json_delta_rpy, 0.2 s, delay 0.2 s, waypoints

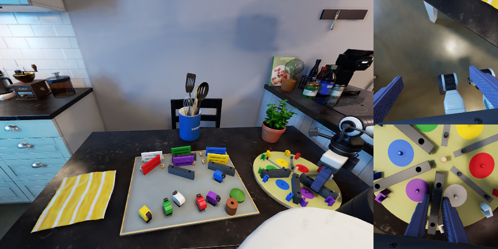R 84 -665 43, 0 0 -100, -17 -98 0, 24. L 396 194 200, 0 0 -100, 0 -100 0, 128. Base. Head -42 31. Camera 137 -60 524, 64 -57 -51, -67 -74 0

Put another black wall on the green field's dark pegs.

{"right": {"position": {"x": 0.1, "y": 0.1, "z": 29.8}, "rotation": {"roll": 0.1, "pitch": 0.0, "yaw": -0.1}, "grip": 0.24}, "left": {"position": {"x": -1.0, "y": 0.0, "z": -0.2}}}
